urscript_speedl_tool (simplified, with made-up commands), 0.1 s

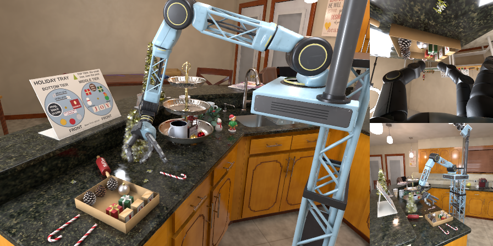R -204 539 981, -14 67 -73, 97 -3 -22, 29, tips 0 -27 176, 30 124 158, 0 25 178, -30 125 157. Base. Camera 681, 1 35 94, 100 -1 0

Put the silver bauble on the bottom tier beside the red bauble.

speedl(in_tool([0.005, -0.096, 0.211, -0.39, 0.12, -0.34]), a=5)
rq_move(207)
set_thumb([0.000, 0.000, 0.000])
set_index([0.000, 0.000, 0.000])
set_middle([0.000, 0.000, 0.000])
set_ring([0.000, 0.000, 0.000])
set_base([0.000, 0.000, 0.00])
